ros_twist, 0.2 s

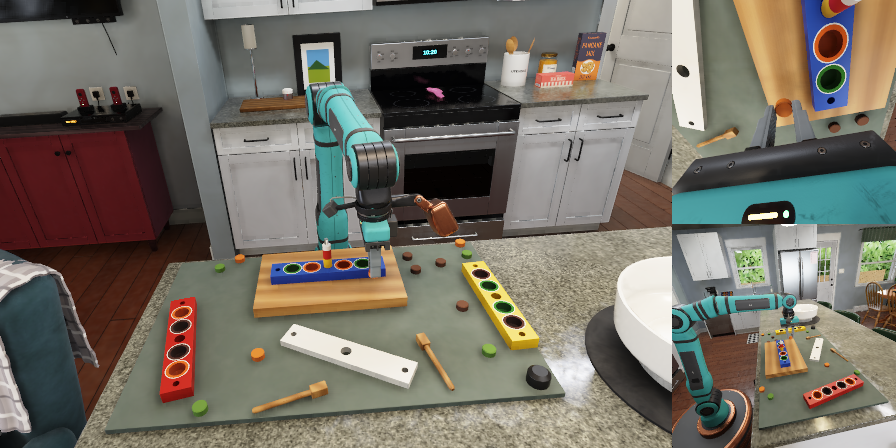R 613 254 98, 0 1 -100, -95 -31 0, 23. Base. Camera 1345 391 610, -84 -25 -48, -25 97 -5

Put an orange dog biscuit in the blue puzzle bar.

twist: {linear: {x: -0.110, y: -0.178, z: 0.015}, angular: {x: 0.00, y: 0.00, z: 0.00}}
gripper: {position: 0.023}
cmd_vel: {linear: {x: 0.000, y: 0.000}, angular: {z: 0.00}}
